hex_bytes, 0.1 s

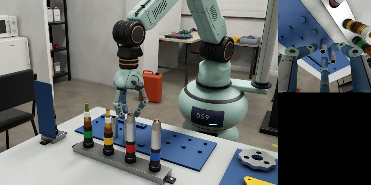R -28 343 819, 0 100 0, -99 0 16, 36, tips 0 -26 147, 22 13 147, -22 13 147. Base. Camera 469, 1 32 95, 100 -2 0

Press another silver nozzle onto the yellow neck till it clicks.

7AB81583F800800800C00800800800800800800800800800800800800
